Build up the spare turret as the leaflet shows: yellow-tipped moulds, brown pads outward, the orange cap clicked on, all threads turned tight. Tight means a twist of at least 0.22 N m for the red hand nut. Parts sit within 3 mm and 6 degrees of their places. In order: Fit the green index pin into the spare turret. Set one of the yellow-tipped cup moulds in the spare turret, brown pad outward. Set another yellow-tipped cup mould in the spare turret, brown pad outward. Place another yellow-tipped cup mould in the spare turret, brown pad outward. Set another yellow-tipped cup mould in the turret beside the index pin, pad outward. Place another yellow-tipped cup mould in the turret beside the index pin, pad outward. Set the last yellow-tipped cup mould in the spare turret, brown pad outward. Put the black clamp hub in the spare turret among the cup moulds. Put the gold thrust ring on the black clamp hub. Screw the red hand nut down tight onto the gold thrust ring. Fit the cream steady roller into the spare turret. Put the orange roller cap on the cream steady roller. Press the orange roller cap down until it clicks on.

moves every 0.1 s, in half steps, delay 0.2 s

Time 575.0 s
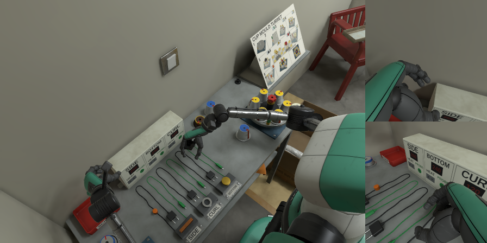C550 R484723389487579441402501522022t515521624i516573625m506544574r490540566l479539560e597703417 L417685356517571568597500476054t515488625i524419626m507419625r490460566l478461559e483695263

R433522414
R435522412
R439524410
R443524410e444496448
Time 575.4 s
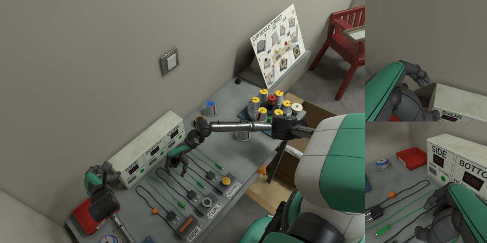C550 R469728371492579439401501513022t515521624i516573625m506544574r490540566l479539560e580704408 L417685356517571568597500476054t515488625i524419626m507419625r490460566l478461559e483695263

R451522415
R462518427
R472516445
R481512465
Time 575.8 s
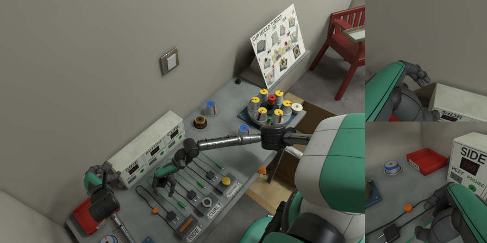C550 R457733352492579439401500513022t515521624i516573625m506544574r490540566l479539560e568703396 L417685356517571568597500476054t515488625i524419626m507419625r490460566l478461559e483695263

R489506482
hold
hold
hold
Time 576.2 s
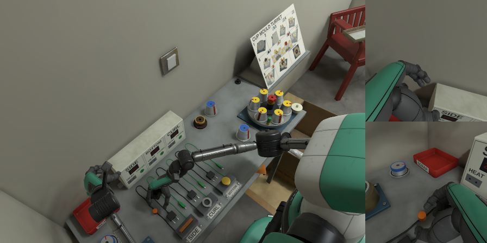C550 R453735343492579439401500514022t515521624i516573625m506544574r490540566l479539560e564703390 L417685356517571568597500476054t515488625i524419626m507419625r490460566l478461559e483695263

hold
R496502498e496492502
R492508496e490488500
R486514492e486484496
R484520493e482482493
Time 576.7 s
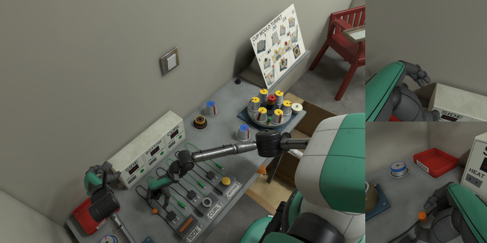C550 R453736343491579439401500514022t515521624i516573625m506544574r490540566l479539560e563702390 L417685356517571568597500476054t515488625i524419626m507419625r490460566l478461559e483695263

R484524495e484482491
R488526496t500503500i500498500e486484492
R494522496t500505500i500496500e490490494
R498516500e496494498
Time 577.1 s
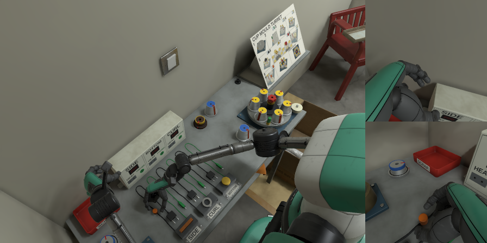C550 R450740342491579439401500514022t515521624i516573625m506544574r490540566l479539560e560699389 L417685356517571568597500476054t515488625i524419626m507419625r490460566l478461559e483695263

Rt500504500i500496500e498498500
Rt499504500i499496500
Rt499504500i499496500
Rt499504500i500496500
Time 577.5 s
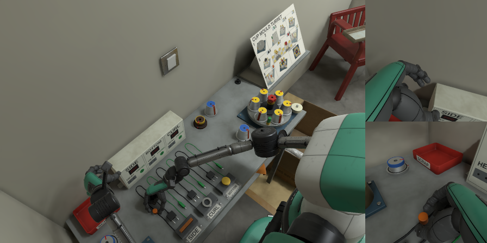C550 R449743341491579439401500514015t516526624i516569625m506544574r490540566l479539560e559697388 L417685356517571568597500476054t515488625i524419626m507419625r490460566l478461559e483695263

Rt499504500i500495500
Rt499504500i500495500
Rt499505500i500495500
Rt499501500i500498500
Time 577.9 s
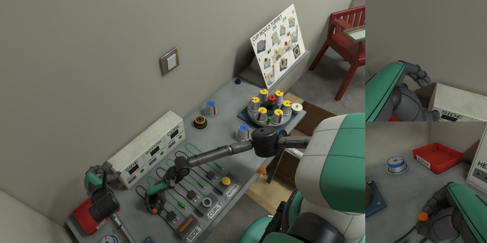C550 R449743341491579439401500514009t516530625i515564625m506544574r490540566l479539560e559697388 L417685356517571568597500476054t515488625i524419626m507419625r490460566l478461559e483695263

Rt500506498i501493498m500500499r500501499l500500499
Rt500512496i502487496m500500497r500500497l501500497
R502500500t501516494i503484494
R506492504i502486495m500500497r500500497
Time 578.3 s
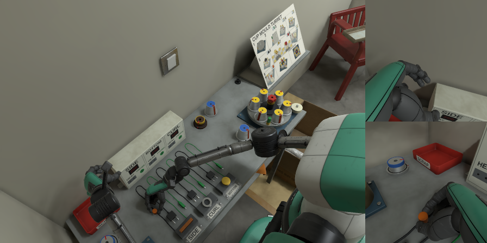C550 R449743341491579439401500514007t516531625i515562626m506544574r490540566l479539560e559697388 L417685356517571568597500476054t515488625i524419626m507419625r490460566l478461559e483695263

R514482510t500514496i502487496m500500497r500500497l501500497e509492528
R533476523t500509498i501492498m500500497r500500497
R551474536t499507498i501494498m500500497r500500497
R572476550500500498500t500508498i501492498m500500497r500500497l500500498
